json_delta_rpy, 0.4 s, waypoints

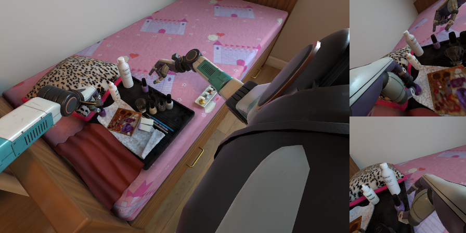R 573 -486 88, 36 69 -63, 88 -47 0, 27, tips 15 16 122, 15 79 123, 6 36 86, -9 32 78, -18 32 70. L 621 -211 100, 5 -12 -99, -70 70 -12, 15, tips 16 -32 121, 24 -62 123, 7 -63 123, -8 -28 65, -16 -31 56. Camera 117 -59 614, 36 -47 -81, -79 -61 0

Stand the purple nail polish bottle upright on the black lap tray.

{"right": {"position": {"x": 0.6, "y": 1.3, "z": 0.4}, "grip": 0.28, "thumb": {"thumb_x": 0.3, "thumb_y": 0.4, "thumb_z": 0.3}, "index": {"index_x": 0.6, "index_y": -1.1, "index_z": -0.1}, "middle": {"middle_x": 0.0, "middle_y": -0.1, "middle_z": 0.5}, "ring": {"ring_x": -0.4, "ring_y": -0.7, "ring_z": -0.9}, "little": {"little_x": 0.5, "little_y": 0.3, "little_z": 0.7}}, "left": {"position": {"x": 0.8, "y": 1.2, "z": 0.3}, "rotation": {"roll": 0.4, "pitch": -0.2, "yaw": -0.2}, "grip": 0.01, "thumb": {"thumb_x": -0.1, "thumb_y": -12.5, "thumb_z": -4.0}, "index": {"index_x": -1.1, "index_y": 5.4, "index_z": -1.1}, "middle": {"middle_x": -0.5, "middle_y": 6.9, "middle_z": -1.8}, "ring": {"ring_x": -0.2, "ring_y": -0.1, "ring_z": -1.9}, "little": {"little_x": 0.7, "little_y": 0.9, "little_z": 1.9}}}
